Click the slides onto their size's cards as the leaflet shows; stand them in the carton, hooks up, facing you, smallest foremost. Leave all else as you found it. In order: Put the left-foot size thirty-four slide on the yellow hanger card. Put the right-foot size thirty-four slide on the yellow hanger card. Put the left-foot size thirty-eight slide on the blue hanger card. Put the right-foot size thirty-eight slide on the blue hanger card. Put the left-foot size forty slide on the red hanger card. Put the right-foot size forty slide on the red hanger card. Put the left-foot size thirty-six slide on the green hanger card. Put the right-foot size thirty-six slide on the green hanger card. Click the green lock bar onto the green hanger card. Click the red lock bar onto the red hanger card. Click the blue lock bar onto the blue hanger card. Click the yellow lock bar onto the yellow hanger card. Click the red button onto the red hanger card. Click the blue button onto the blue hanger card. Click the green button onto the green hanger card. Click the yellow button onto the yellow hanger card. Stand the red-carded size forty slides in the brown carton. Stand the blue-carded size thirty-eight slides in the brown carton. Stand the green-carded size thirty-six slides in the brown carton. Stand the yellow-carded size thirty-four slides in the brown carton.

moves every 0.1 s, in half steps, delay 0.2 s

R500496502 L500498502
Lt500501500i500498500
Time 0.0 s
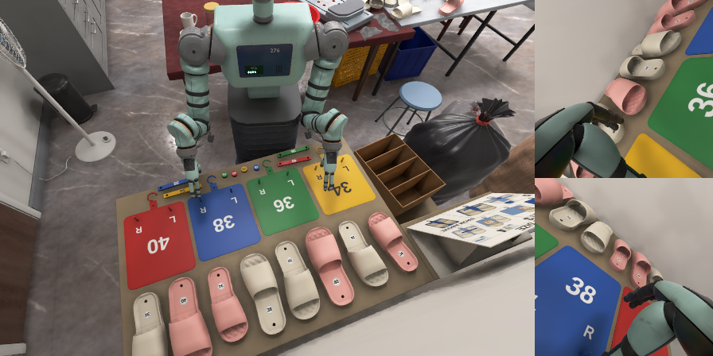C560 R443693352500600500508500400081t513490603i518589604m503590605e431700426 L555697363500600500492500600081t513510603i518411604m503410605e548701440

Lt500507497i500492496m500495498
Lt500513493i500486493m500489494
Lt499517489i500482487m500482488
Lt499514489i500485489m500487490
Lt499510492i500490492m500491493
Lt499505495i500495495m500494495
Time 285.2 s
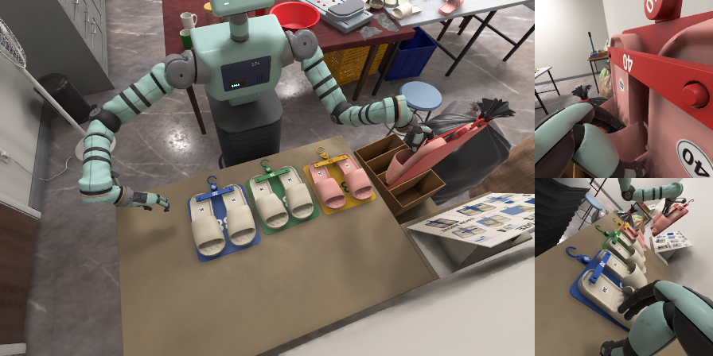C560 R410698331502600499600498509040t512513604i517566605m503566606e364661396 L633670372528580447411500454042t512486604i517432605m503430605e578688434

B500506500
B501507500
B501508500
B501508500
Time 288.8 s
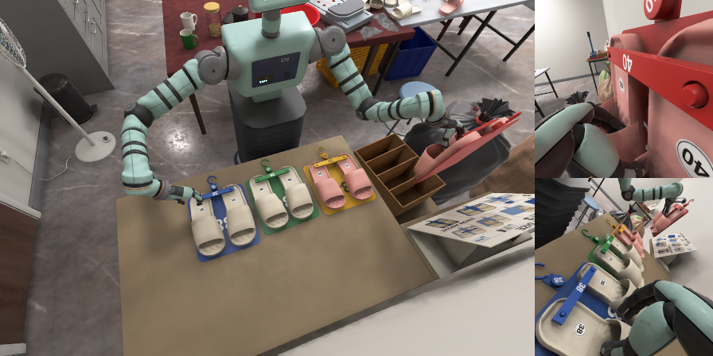C560 R437698337502600499600498509040t512513604i517566605m503566606e391661401 L661670378528580447411500454042t512486604i517432605m503430605e605688440

B501510500
B501510500
B501510500
B501509500
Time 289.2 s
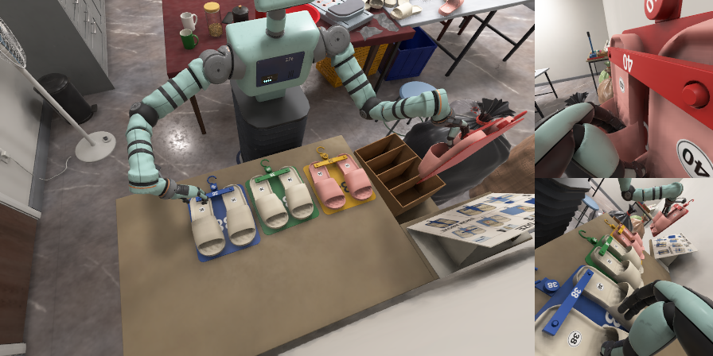C560 R441698338502600499600498509040t512513604i517566605m503566606e395661402 L665670380528580447411500454042t512486604i517432605m503430605e609688441

B501508501
B501507501
B501505500
B501504500
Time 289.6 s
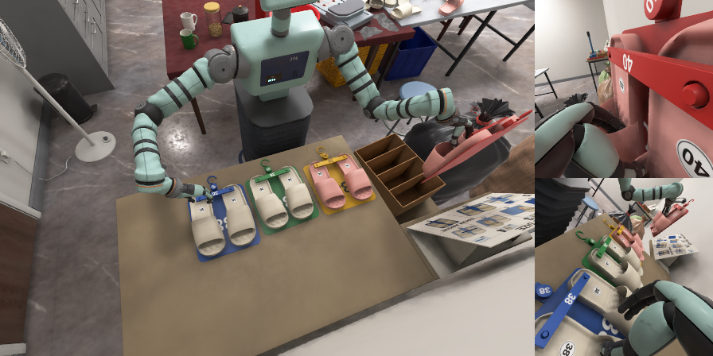C560 R446698339502600499600498509040t512513604i517566605m503566606e399661403 L669670381528580447411500454042t512486604i517432605m503430605e613688442

hold
Lm500516496
hold
hold
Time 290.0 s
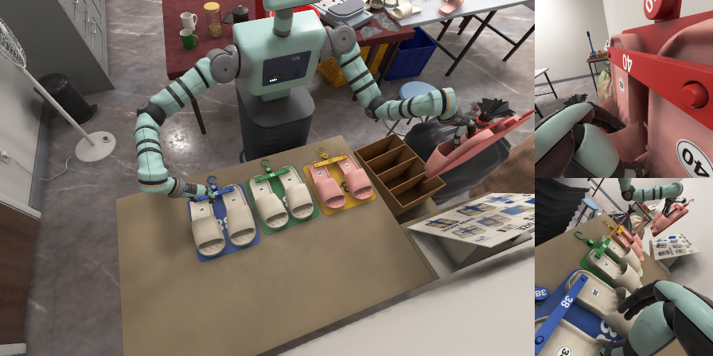C560 R447698339502600499600498509040t512513604i517566605m503566606e401661403 L670670381528580447411500454042t512486604i517432605m503430605e615688442

hold
L500498502
hold
L499506504
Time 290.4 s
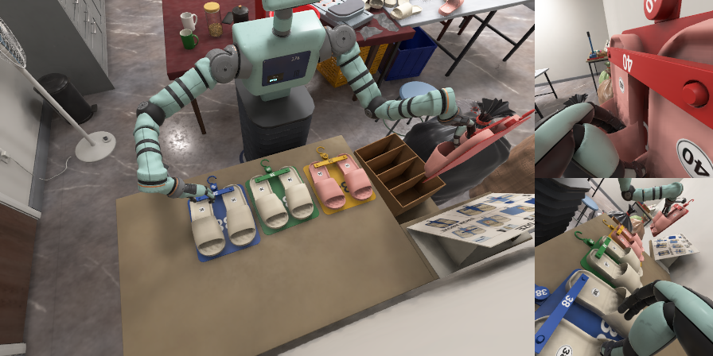C560 R447698339502600499600498509040t512513604i517566605m503566606e401661403 L670670381528580447411500454042t512486604i517432605m502430605e615688442

L497534509498500498500
L496562511493500497500
L496584511491500496500e500548559
L496594511493500495500e502546565
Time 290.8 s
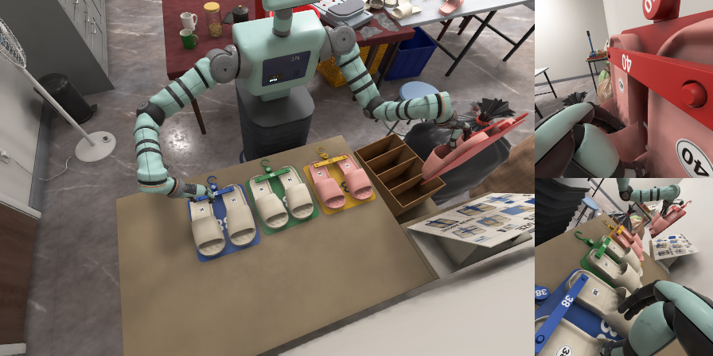C560 R447698339502600499600498509040t512513604i517566605m503566606e401661403 L670676381529579446411501454042t512486604i517432605m502430605e615690445

L496596511493500497500e499540561
L497594509493500497500e497532553
L499588506496500499500e497522541
L498584502e497516529
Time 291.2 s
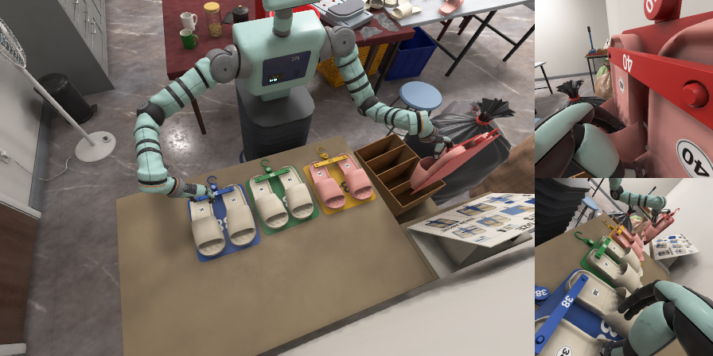C560 R447698339502600499600498509040t512513604i517566605m503566606e401661403 L669698383531576442412501453042t512486604i517432605m502430605e614700458

L500578500e498510521
L504574497e499506514
L503570495e499504506
L503566495e498502502
